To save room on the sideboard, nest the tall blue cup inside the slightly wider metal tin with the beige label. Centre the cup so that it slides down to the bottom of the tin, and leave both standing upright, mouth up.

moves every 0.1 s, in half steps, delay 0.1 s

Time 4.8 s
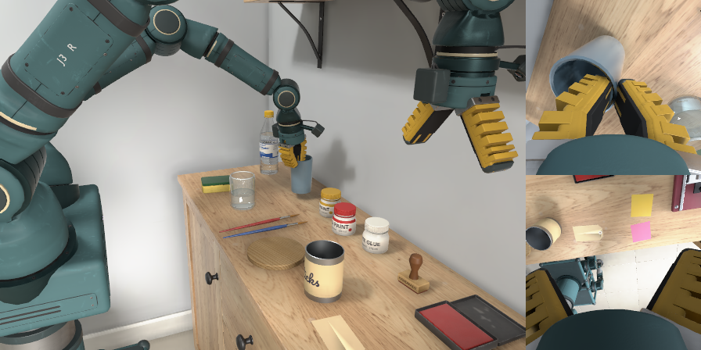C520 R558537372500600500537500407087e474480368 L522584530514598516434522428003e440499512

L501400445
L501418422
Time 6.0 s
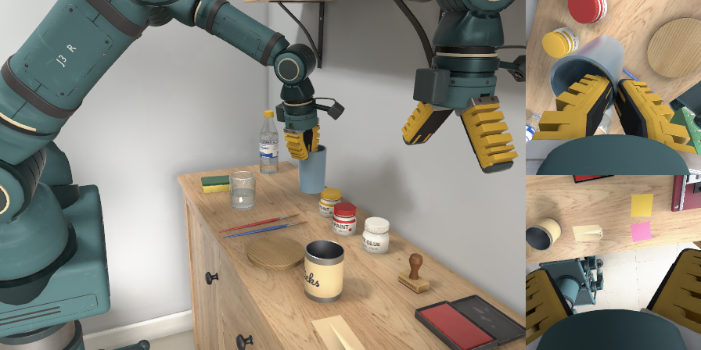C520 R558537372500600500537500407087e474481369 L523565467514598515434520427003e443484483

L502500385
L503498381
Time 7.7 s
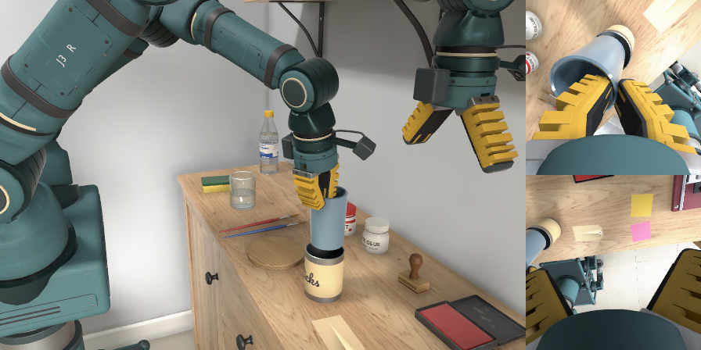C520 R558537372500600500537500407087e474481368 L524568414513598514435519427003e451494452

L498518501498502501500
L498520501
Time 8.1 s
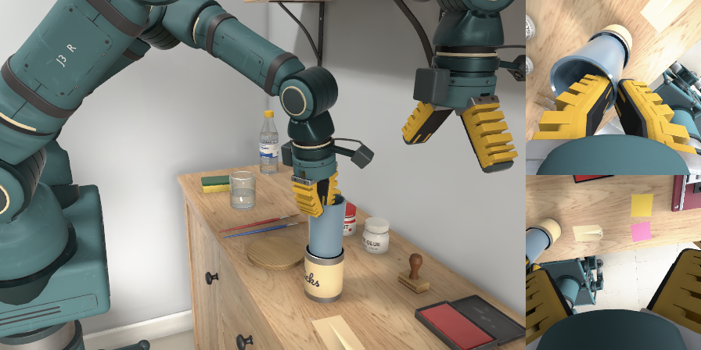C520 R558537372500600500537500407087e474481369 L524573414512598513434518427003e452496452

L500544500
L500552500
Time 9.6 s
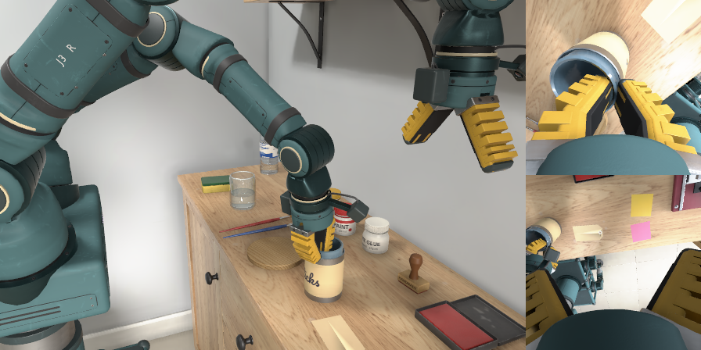C520 R558537372500600500537500407087e474481369 L524594414513598514434519428012e457505449

hold
hold
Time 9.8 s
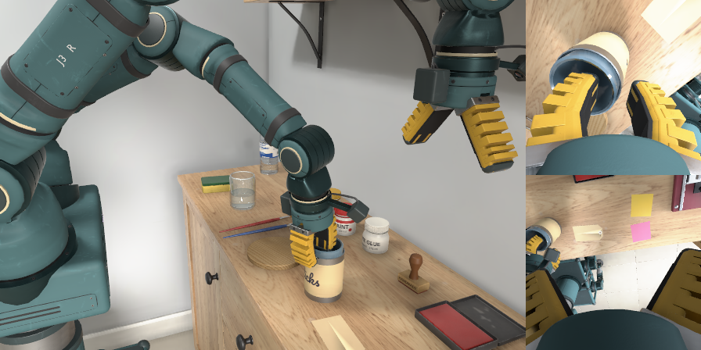C520 R558537372500600500537500407087e474481369 L524594414513598514434519428031e457505449

L500492500
L500478500
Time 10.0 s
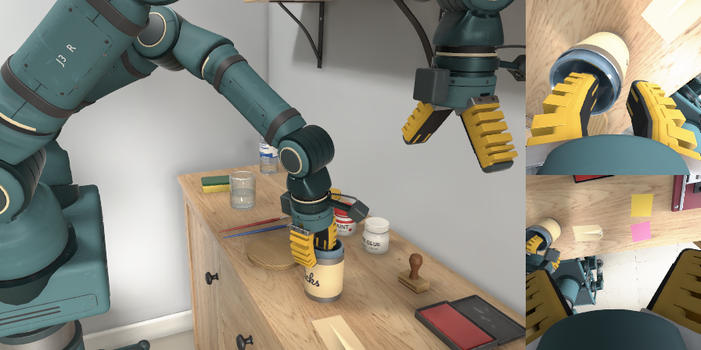C520 R558537372500600500537500407087e474481369 L524594414513598514434519428031e457505449

L499456498500500500509
L493432494e486466513
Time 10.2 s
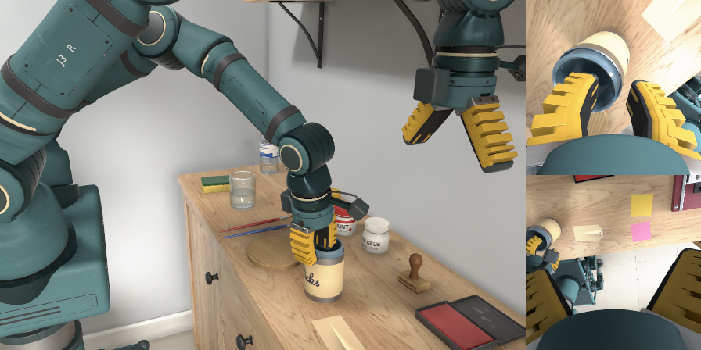C520 R558537372500600500537500407087e474481369 L524591414513598514434519428031e456502449

L487416486500500500540
L479410478500500500540
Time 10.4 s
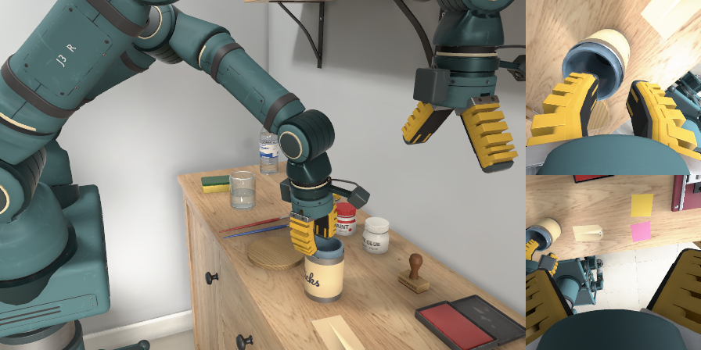C520 R558537372500600500537500407087e474480368 L523583413513598514434519428033e454498451

L476426473500500500540
L483448479500500500521
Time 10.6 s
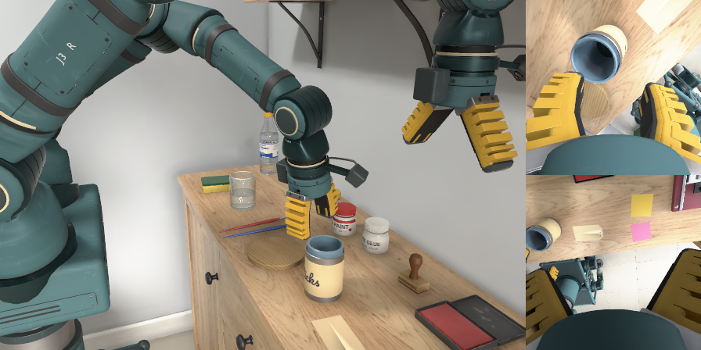C520 R558537372500600500537500407087e474480368 L520574410513598514434520428071e451493450

R500500500 L490474489
L497490497
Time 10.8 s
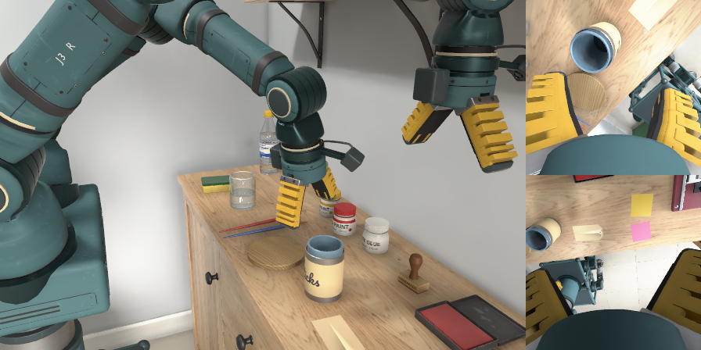C520 R558537372500600500537500407087e474480368 L519569409513598514434520428085e450492450

hold
hold
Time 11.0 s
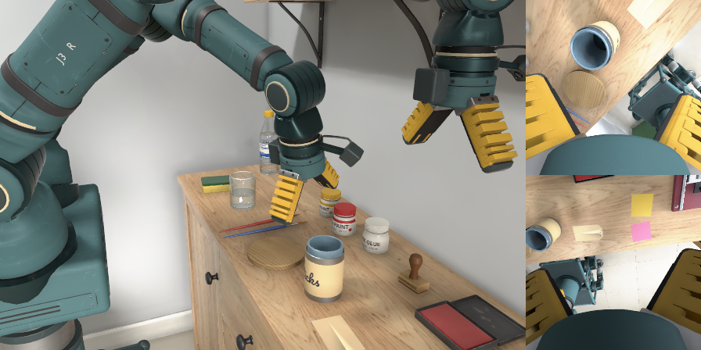C520 R558537372500600500537500407087e474480368 L518569408513598514434519428087e449491450

hold
hold
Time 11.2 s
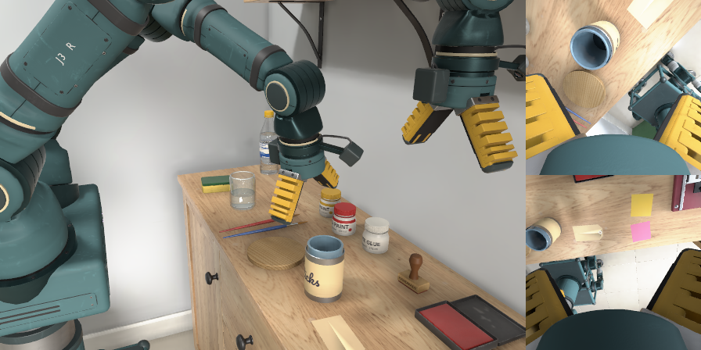C520 R558537372500600500537500407087e474480368 L518569408513598514434519428087e449492450

hold
hold
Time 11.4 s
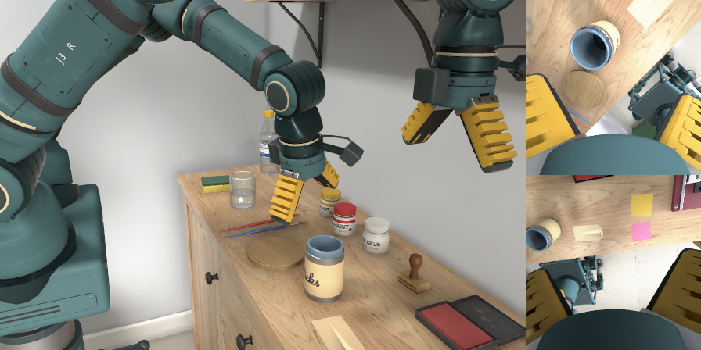C520 R558537372500600500537500407087e474480368 L519569408513598514434519428087e449492450

hold
hold
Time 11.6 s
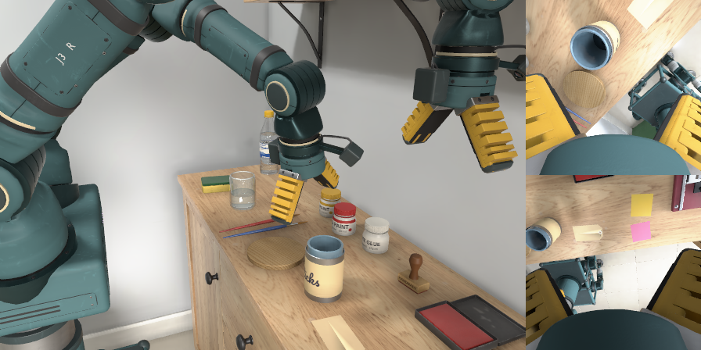C520 R558537372500600500537500407087e474480368 L519569408513598514434519428087e449492450

hold
hold
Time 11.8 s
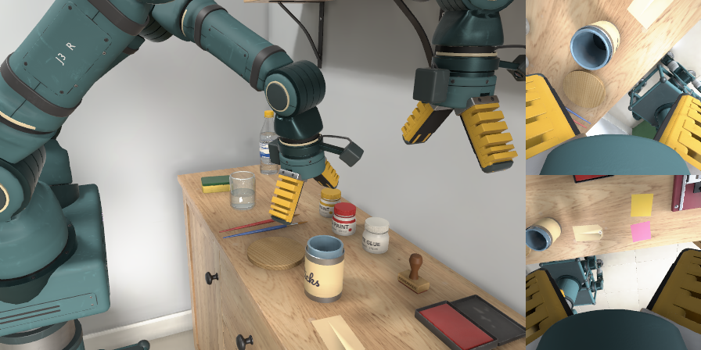C520 R558537372500600500537500407087e474480368 L519569408513598514434519428087e449492450

done
